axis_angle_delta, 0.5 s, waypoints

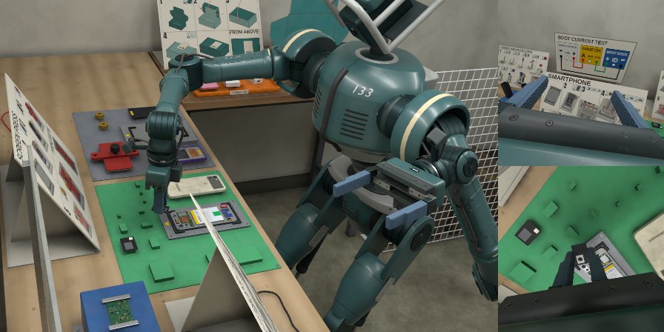R 520 -127 62, 1 0 -100, -66 -75 -1, 24. L 432 383 356, 99 -3 -11, -4 -99 -13, 110. Base. Camera 1058 868 862, -53 -67 -51, -82 57 10

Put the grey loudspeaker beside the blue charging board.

right position: -5.7 1.5 0.0; rotation: 0.00 0.01 1.00 44.6; gripper: 1.9
